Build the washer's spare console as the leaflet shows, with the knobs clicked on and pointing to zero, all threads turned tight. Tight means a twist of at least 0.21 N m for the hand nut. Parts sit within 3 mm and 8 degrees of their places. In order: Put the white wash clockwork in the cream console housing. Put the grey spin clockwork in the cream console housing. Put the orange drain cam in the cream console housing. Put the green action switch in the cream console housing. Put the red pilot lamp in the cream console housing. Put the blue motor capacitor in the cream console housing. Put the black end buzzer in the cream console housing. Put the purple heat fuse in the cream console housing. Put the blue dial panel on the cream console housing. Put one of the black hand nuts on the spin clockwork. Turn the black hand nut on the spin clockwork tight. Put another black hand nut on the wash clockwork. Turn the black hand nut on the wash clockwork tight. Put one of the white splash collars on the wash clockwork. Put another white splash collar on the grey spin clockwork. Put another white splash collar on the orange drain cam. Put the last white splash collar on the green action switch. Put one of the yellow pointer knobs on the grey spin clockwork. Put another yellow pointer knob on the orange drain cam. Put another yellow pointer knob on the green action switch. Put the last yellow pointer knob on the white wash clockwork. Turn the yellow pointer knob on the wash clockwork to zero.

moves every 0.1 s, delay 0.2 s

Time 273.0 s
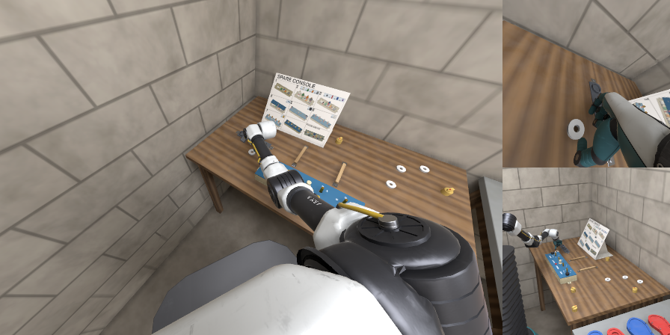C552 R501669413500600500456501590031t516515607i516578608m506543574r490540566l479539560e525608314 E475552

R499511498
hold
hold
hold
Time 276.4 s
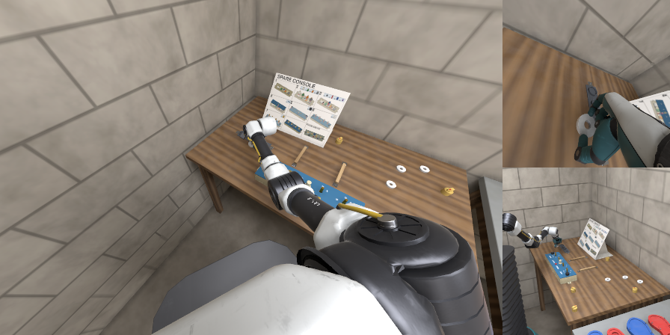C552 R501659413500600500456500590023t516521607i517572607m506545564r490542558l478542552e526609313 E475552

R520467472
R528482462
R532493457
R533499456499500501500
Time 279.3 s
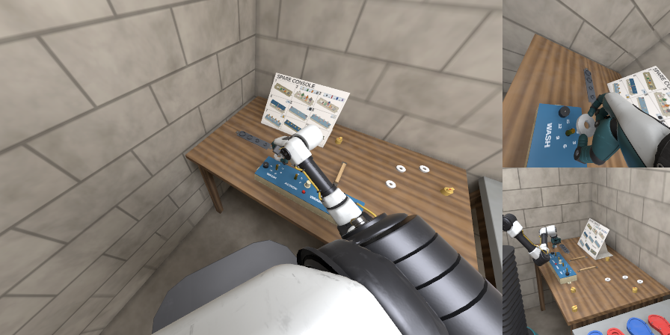C552 R531642374499600500456500590023t517521607i516572608m506545564r490542557l478542552e575619285 E475552

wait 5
R500511499
R501523500
R501528500
R500526500
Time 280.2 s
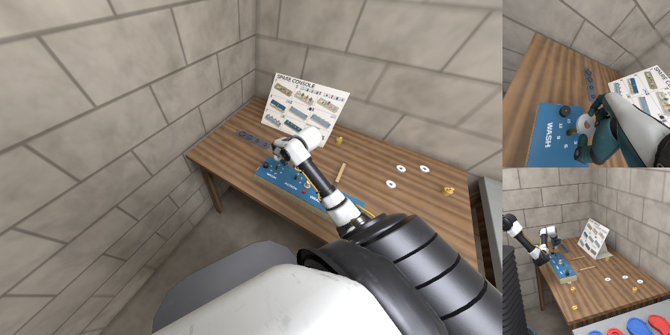C552 R531644375500600500456500590023t517521607i516572608m506545564r490543557l478542552e575620284 E475552

R499519499
R499512499
R499507500
R499507499
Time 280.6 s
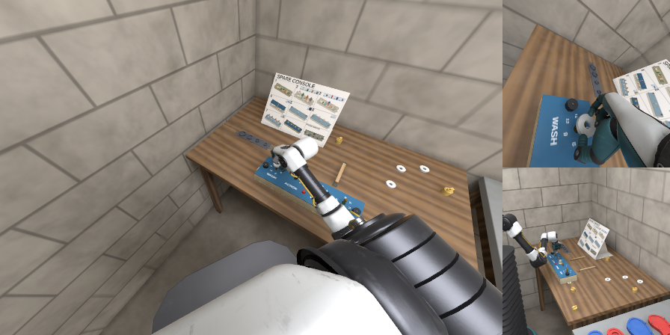C552 R531656375499600500456500590023t517521607i516572608m506545564r490543557l478542552e572623281 E475552

R499509499
R499512499
R499512500
R500511500
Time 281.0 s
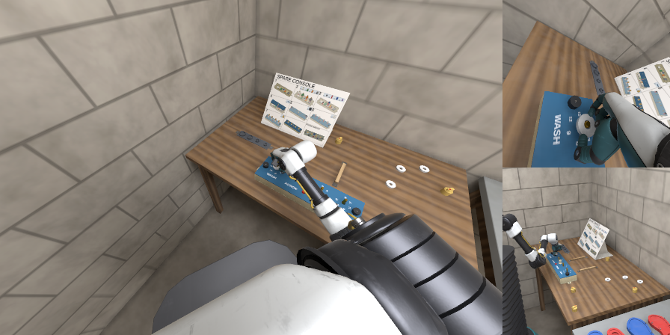C552 R531660375499600500456500590023t517521607i516572608m506545564r490543557l478542552e570624280 E475552

R499506500
R499502499
hold
hold
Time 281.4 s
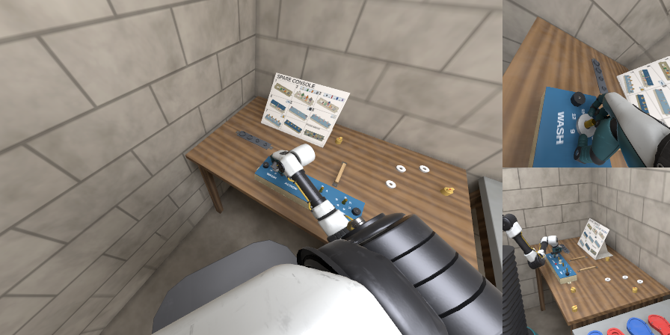C552 R531664375499600500456500590023t517521607i516572608m506545564r490543557l478542552e569625279 E475552

R499499499
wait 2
R499498499t500502499i501498499
R499497499t501500500i500499500
Rt500498500i500502500
Rt498496501i499504500
hold
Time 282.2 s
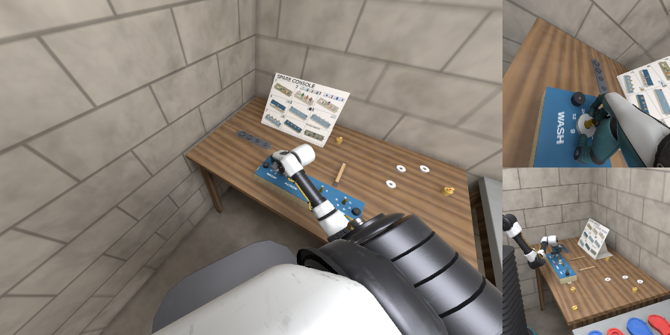C552 R531664375499600500456500590023t517521607i517573608m506545564r490543557l478542552e569625278 E475552

Rt500498500
hold
Rm500499504r500498503l501498502
Ri500500499m500499507r500497504l500499503
R499491499t499500500m500499507l500500503
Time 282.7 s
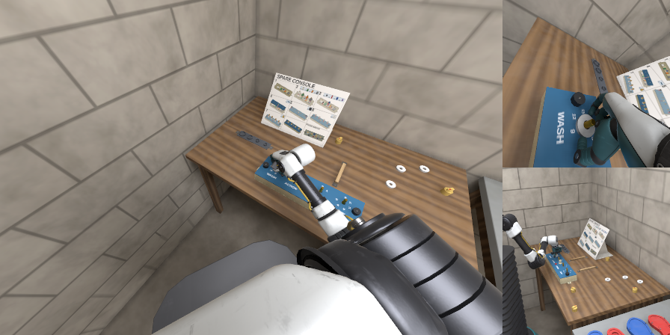C552 R531663375499600500456500590029t517517607i516577608m506545564r490543557l478542552e569625279 E475552

R499480499m500500506r500500502l500500503
R499468500t499499500i500502500m500500504r500500502
R499460500r500500502
R499460499r500500502l500500502
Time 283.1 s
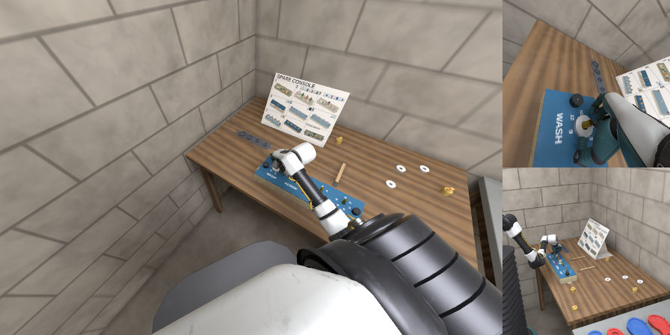C552 R531660374499600500456500590028t516517607i516577607m506543572r490540561l478541556e570624279 E475552

R499465499r500500502
R499476499r500500502
R499488500r500500502
Rl501499501
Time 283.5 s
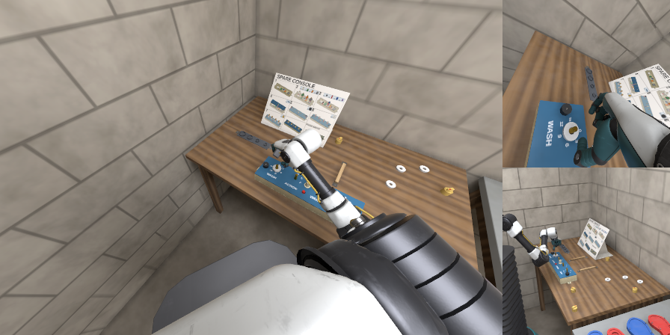C552 R531645374499600500456500590030t516516607i516579608m506543574r490540564l478540558e575620284 E475552

hold
hold
B499499500
B497497500
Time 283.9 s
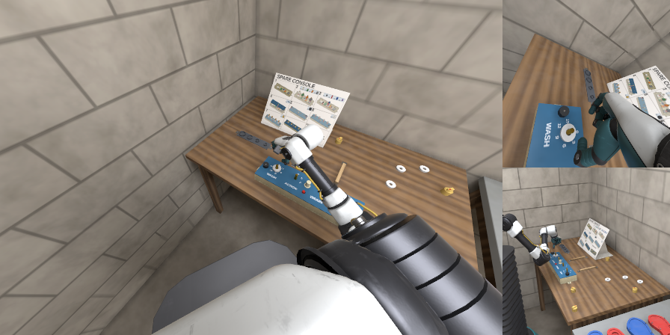C552 R531642375499600500456500590030t516516607i516579608m506543574r490540566l479539559e576619285 E475552

B495494500
B492491500
B488487500
B485484500
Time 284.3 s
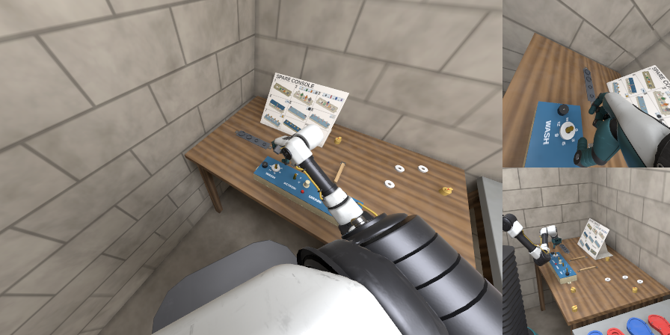C552 R531642375500600500456500590030t516516607i516579608m506543574r490540566l479539559e576619285 E475552

B483482500
B481479501
B479476501
B476473500
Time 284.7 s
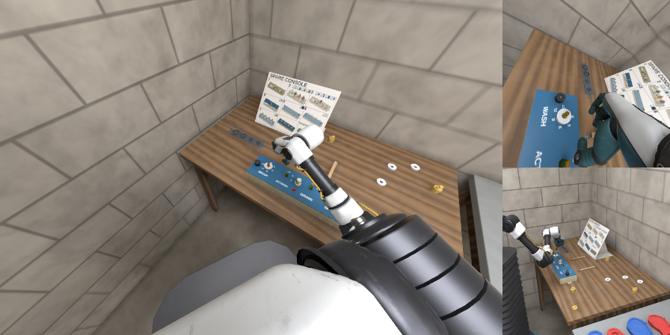C552 R531642375499600500456500590030t516516607i516579608m506543574r490540566l479539559e575619285 E475552

B474472500
B472471500
B471469501
B471468501
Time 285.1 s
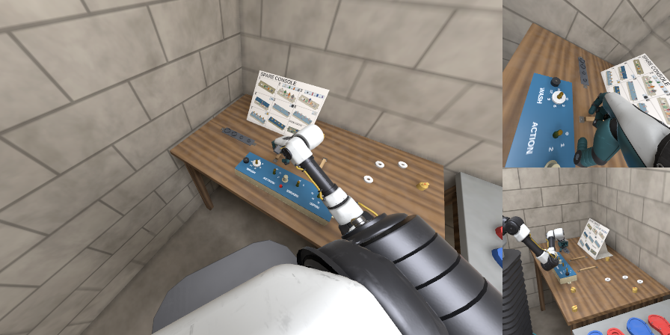C552 R531642375500600500456500590030t516516607i516579608m506543574r490540566l479539559e575619286 E475552

B470467500
B469465500
B469466501
B468466501
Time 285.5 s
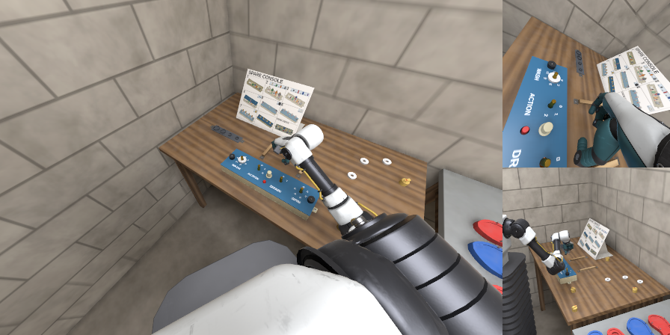C552 R531642375500600500456500590030t516516607i516579608m506543574r490540566l479539559e574619286 E475552

B469466500
B470467500
B471468500
B472470501
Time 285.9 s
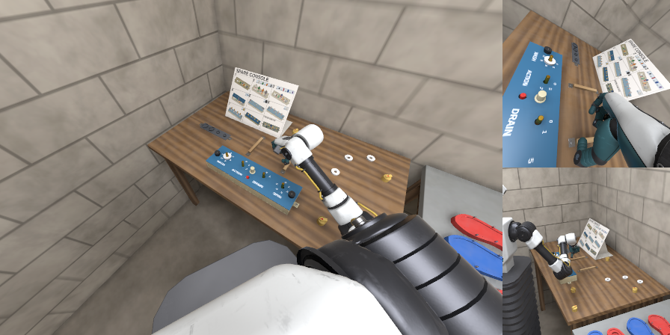C552 R531642375500600500456500590030t516516607i516579608m506543574r490540566l479539559e574619286 E475552

B473471501
B475472500
B478475500
B479477500
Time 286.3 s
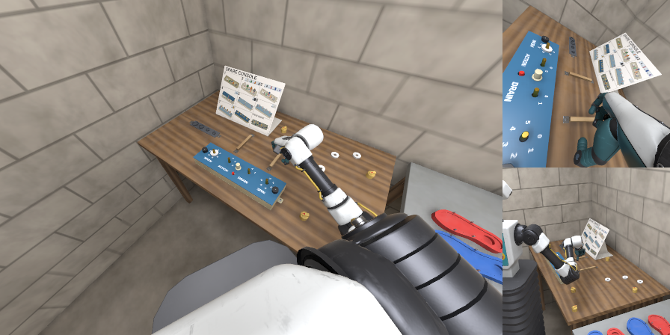C552 R531642375499600500456500590030t516516607i516579608m506543574r490540566l479539559e576619285 E475552

B481480500
B484483500
B487486501
B489488501
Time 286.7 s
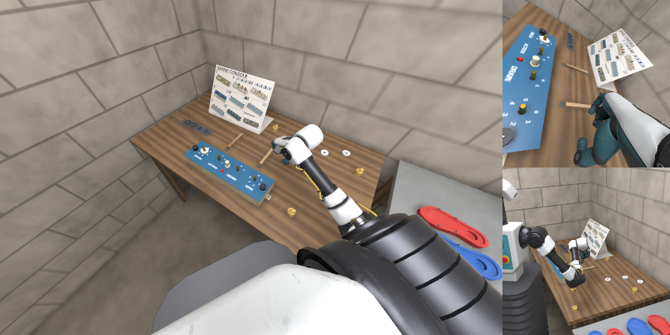C552 R531642375499600500456500590030t516516607i516579608m506543574r490540566l479539559e574619286 E475552

B492491500
B496495500
hold
hold
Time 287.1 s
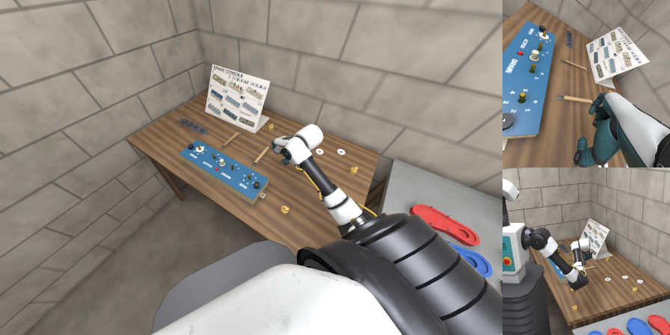C552 R531642375499600500456500590030t516516607i516579608m506543574r490540566l479539559e575619285 E475552

hold
hold
hold
hold
